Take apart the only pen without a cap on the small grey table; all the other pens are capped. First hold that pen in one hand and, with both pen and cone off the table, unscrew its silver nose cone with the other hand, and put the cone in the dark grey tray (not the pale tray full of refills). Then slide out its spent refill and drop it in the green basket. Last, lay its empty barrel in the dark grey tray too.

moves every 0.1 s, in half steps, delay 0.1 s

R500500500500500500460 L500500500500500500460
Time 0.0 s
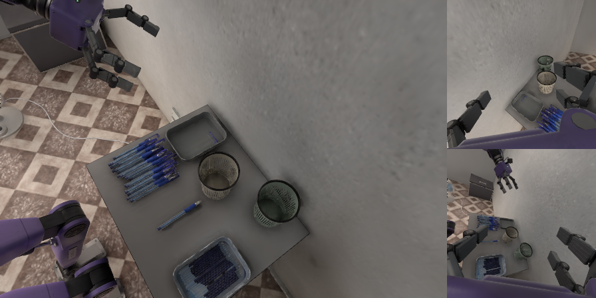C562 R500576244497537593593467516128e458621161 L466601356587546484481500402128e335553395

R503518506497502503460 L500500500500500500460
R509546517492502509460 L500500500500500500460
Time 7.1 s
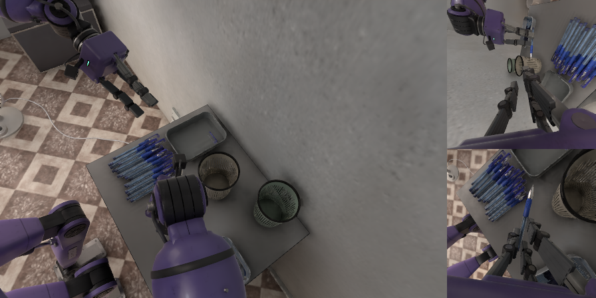C562 R478659298482595527596523484009e505610199 L460632350570544443452587509017e339576400

R517462539541456487500 L524476459551556483500
R522454546545456480500 L529472456547554487500
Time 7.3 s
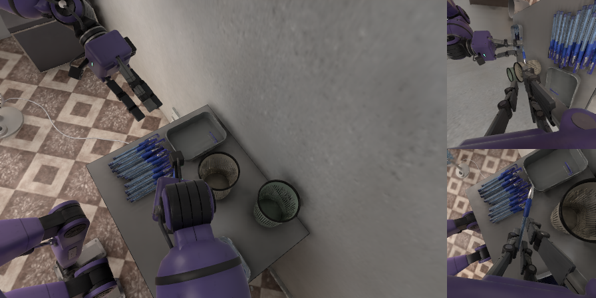C562 R479656302480591536598521503009e504608196 L462630346561551439464586536017e345577402

R523450548545460477500 L531474457539548488500
R520454542541468476500 L527486462530540493500
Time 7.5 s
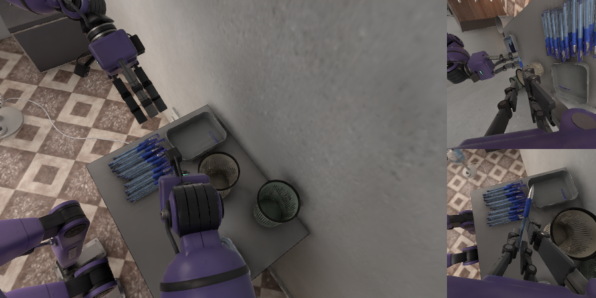C562 R482651307479586547597511522009e504606194 L465628342551559437479579557017e353580404

R517462534534476480500 L521498470518526496500
R512474523524484484500 L514504480507512499500
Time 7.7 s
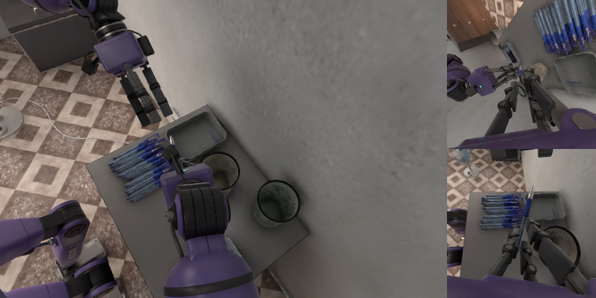C562 R484646311480579558594498535009e503605192 L468626337543565437491572568017e362584405

R507484515515490490500 L507506490
hold
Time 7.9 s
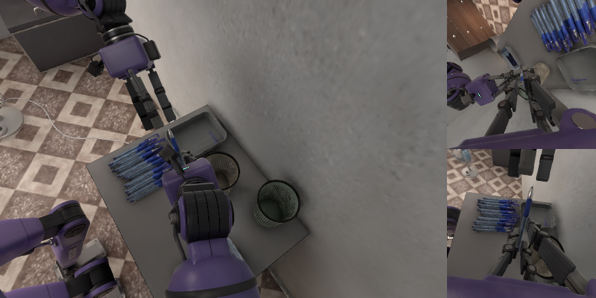C562 R485643314480575563591489541009e503605191 L470626335540567437495570571017e367586405

L501500499
R500500500
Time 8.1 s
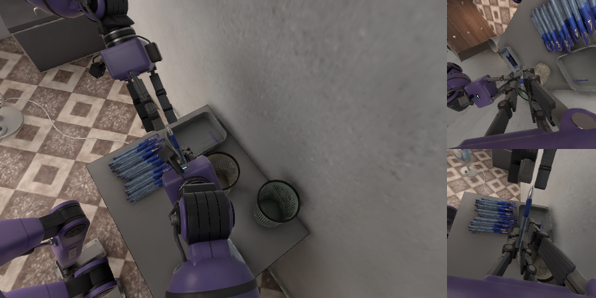C562 R486642315481573565589486542009e502605191 L470627334540567437495570571017e367587405

hold
L501504496
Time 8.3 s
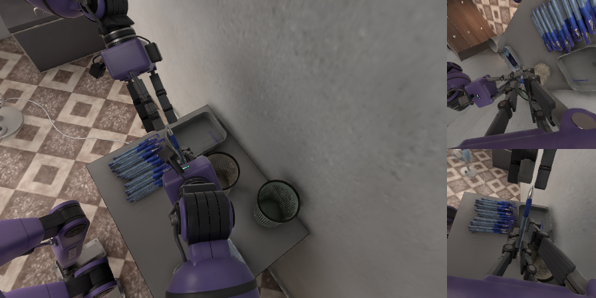C562 R486642315481573565590486542009e502605191 L470627334540566437495570571017e367587405

L510514487
L513518481
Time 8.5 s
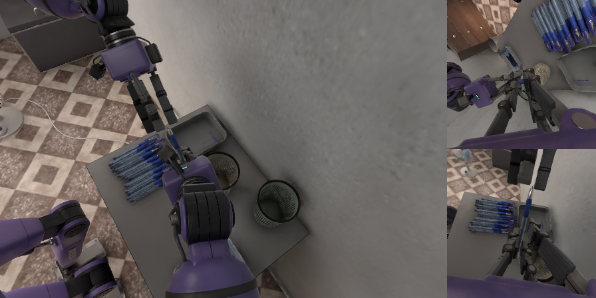C562 R486642315481573565590486542009e502605191 L471627334540566437495570571017e367587405

L511516486
L506508491
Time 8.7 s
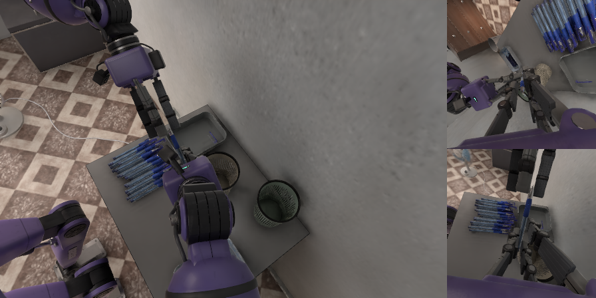C562 R486642315481573565590486542009e502605191 L472630332540566437495570571017e370590405

hold
hold
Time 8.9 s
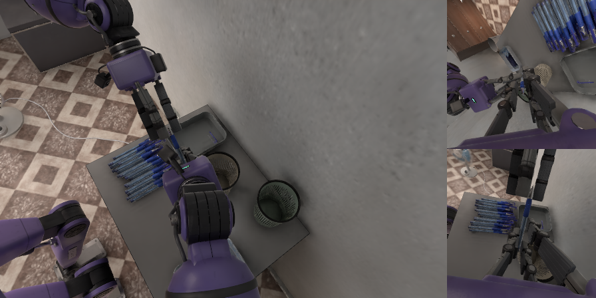C562 R486642315481573565590486542009e502605191 L473630331540566437495570571017e371591405

L500500500
hold
L500500500500500500490
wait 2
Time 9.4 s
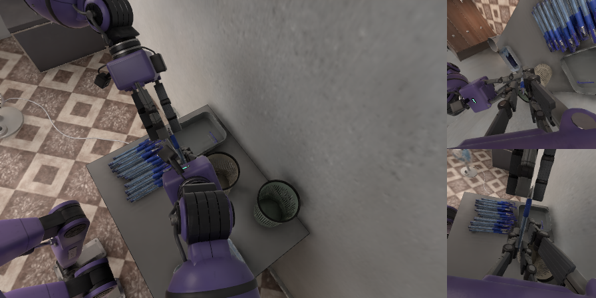C562 R486642315481573565590486542009e502605191 L473630331540566437495570571017e371591405

hold
L500500500501500499497
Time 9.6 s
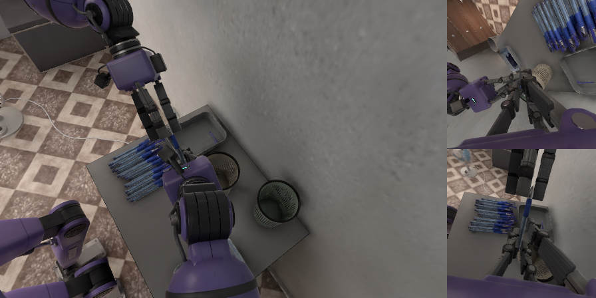C562 R486642315481573565590486542009e502605191 L473630331540566437495570571005e371591405

hold
L501498499492486514500
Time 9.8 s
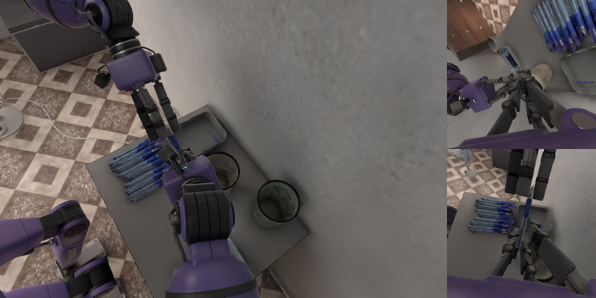C562 R486642315481573565590486542009e502605191 L473630331541566437495570571004e371591405

L501496496474458541500
L503492494461436560500e507480504
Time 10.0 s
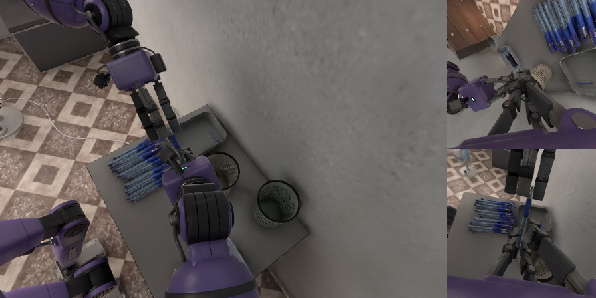C562 R486642315481573566590486542009e502606191 L473630331541567437489571569003e371590405

L506490494457428567500e509476506
L508490497455426568500e510480504
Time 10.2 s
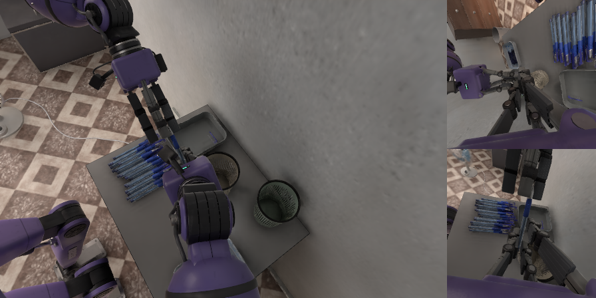C562 R486642315480573565590486542009e502606191 L473629330540567437458574552002e372588405

L510492498455426568500e511484503
L510494501454426567500e510484501
